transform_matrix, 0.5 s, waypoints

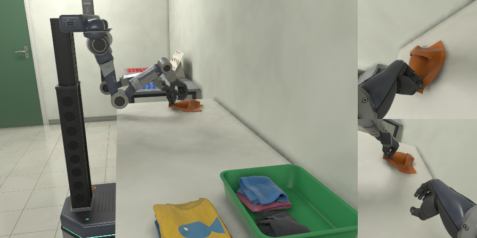R 492 -106 942, -1 0 -100, 77 64 0, 30, tips 15 25 125, 21 69 125, 4 69 125, -13 70 122, -28 72 109. L 505 168 844, 8 2 -100, -95 -31 -9, 0, tips 16 -37 126, 22 -50 125, 4 -50 126, -13 -47 122, -28 -49 110. Base. Camera 203 -1807 1377, 16 94 -31, 98 -18 -1
right matrix: -0.638 0.770 -0.007 0.492 0.770 0.638 0.003 -0.106 0.006 -0.003 -1.000 0.942; gripper: 0.030; thumb: 0.015 0.025 0.125; index: 0.021 0.069 0.125; middle: 0.004 0.069 0.125; ring: -0.013 0.070 0.122; little: -0.028 0.072 0.109
left matrix: 0.312 -0.946 0.082 0.505 -0.950 -0.311 0.025 0.168 0.002 -0.086 -0.996 0.844; gripper: 0.000; thumb: 0.016 -0.037 0.126; index: 0.022 -0.050 0.125; middle: 0.004 -0.050 0.126; ring: -0.013 -0.047 0.122; little: -0.028 -0.049 0.110
base: 0.000 0.000 0.000

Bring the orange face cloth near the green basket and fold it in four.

right matrix: -0.638 0.770 -0.006 0.491 0.770 0.638 0.002 -0.106 0.006 -0.003 -1.000 0.943; gripper: 0.029; thumb: 0.015 0.024 0.124; little: -0.027 0.072 0.109
left matrix: 0.259 -0.957 0.131 0.364 -0.966 -0.256 0.035 0.197 0.000 -0.135 -0.991 0.841; thumb: 0.018 -0.069 0.112; index: 0.019 -0.035 0.119; middle: 0.005 -0.041 0.121; little: -0.027 -0.049 0.110
